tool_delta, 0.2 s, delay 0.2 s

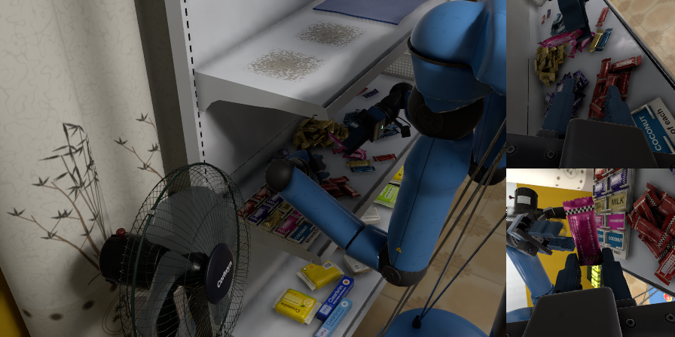R 220 814 1249, -74 38 -55, 9 87 48, 27. L 134 813 1155, 47 45 76, 32 71 -62, 36. Base. Camera 1669, -3 57 82, 100 5 0

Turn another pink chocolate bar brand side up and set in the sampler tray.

R485462529529491538490 L509490501522526531500 B500500500
